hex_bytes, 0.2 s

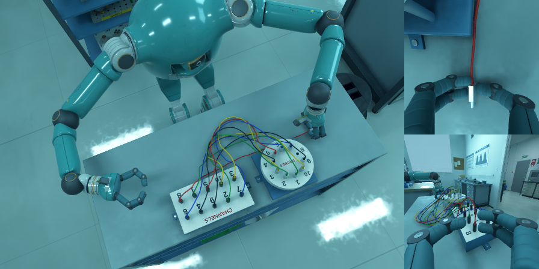R -243 949 196, 99 8 -7, -7 -7 -99, 18, tips 0 -17 129, 12 17 130, -12 17 130. L 341 1119 449, 12 98 -15, -37 19 91, 9, tips 0 15 129, 12 -8 131, -12 -13 131. Base. Camera 1121, -7 93 37, 100 7 0

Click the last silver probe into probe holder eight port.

800800800800800800DCE800800800800800800800800800800800800800800800EFE80080080080081D802800800800800800800
